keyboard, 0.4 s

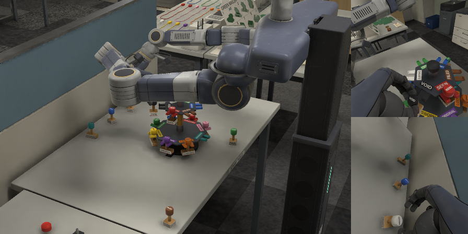R -168 905 1934, -16 97 18, -74 0 -67, 40, tips 15 19 125, 24 74 125, 7 74 125, -10 40 66, -21 39 59. L -73 817 1662, 34 91 -22, -55 0 -83, 17, tips 16 -30 125, 25 -62 126, 6 -61 125, -10 -43 56, -22 -42 51. Base. Camera 1005, 0 47 88, 100 -1 0

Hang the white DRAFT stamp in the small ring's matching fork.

R> s2 L> s1 x15 thumb -1 0 0 middle 0 -1 0
